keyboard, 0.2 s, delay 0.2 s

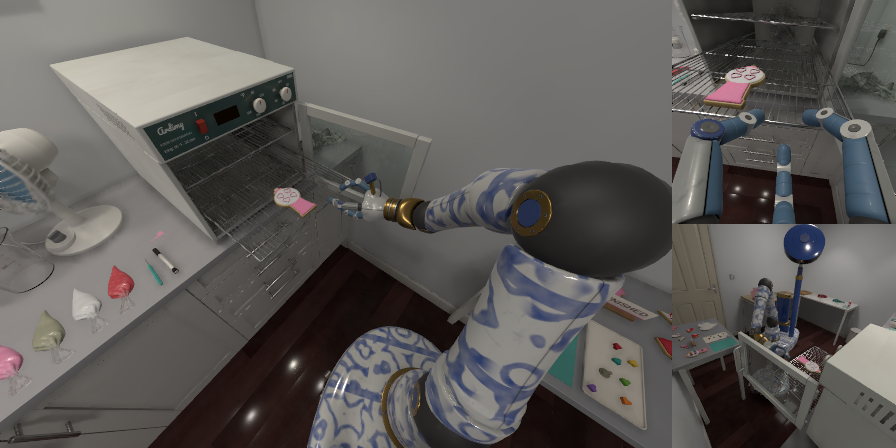R 12 460 475, -81 27 52, 59 43 68, 49, tips 0 -33 147, 28 16 146, -28 16 147. Base. Head 15 50. Camera 666, 0 77 64, 100 0 0

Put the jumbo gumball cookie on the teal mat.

> a7 r13 s2 i6 q6 l12 z48 thumb 0 -7 0 index 6 4 0 middle -6 3 0
